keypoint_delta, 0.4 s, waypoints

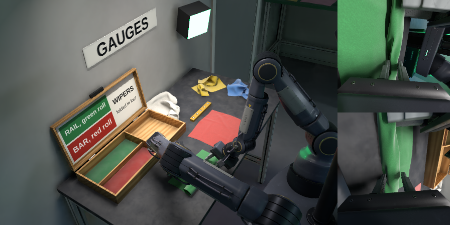R 118 1037 955, -51 79 34, -66 -61 44, 40. L 33 1040 859, 65 62 -44, 52 -78 -34, 20. Base. Camera 1068, -4 62 79, 100 7 0

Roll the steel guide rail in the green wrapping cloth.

R498503500494494505504502498 L500500500496504503503494498
